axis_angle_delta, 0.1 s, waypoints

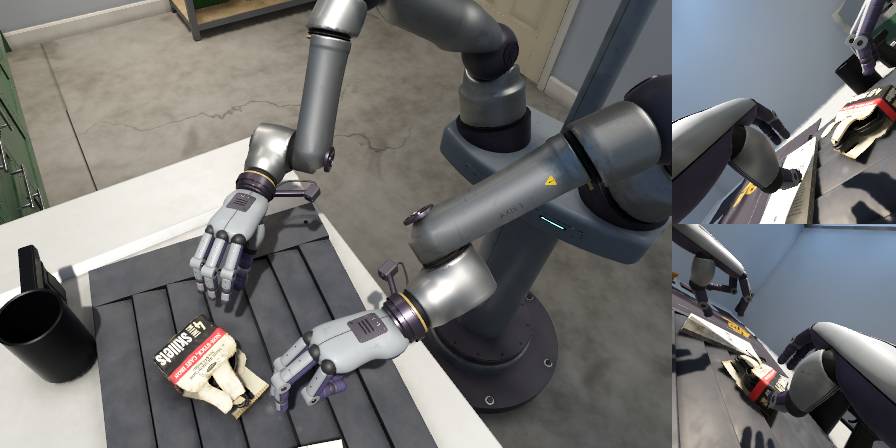R 718 -181 116, 58 30 -76, 67 35 65, 45, tips 16 21 137, 25 83 138, 5 83 137, -15 81 133. L 751 24 133, 62 -5 -78, -74 30 -61, 51, tips 17 -18 137, 26 -86 138, 6 -86 138, -11 -30 88. Camera 885 215 745, -45 -46 -77, -72 70 1

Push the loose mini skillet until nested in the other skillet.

right position: -2.2 -0.1 1.6; rotation: 0.63 0.59 0.50 0.2; gripper: 6.5; thumb: 0.0 -1.3 0.0; index: 0.2 1.2 0.0; middle: 0.0 1.1 0.1; ring: -0.2 1.3 0.0
left position: -1.2 0.8 1.7; rotation: 0.62 0.78 0.09 0.2; gripper: 7.1; thumb: 0.0 1.2 0.0; index: 0.1 -1.2 0.0; middle: 0.0 -1.2 0.0; ring: 0.0 0.0 -0.1
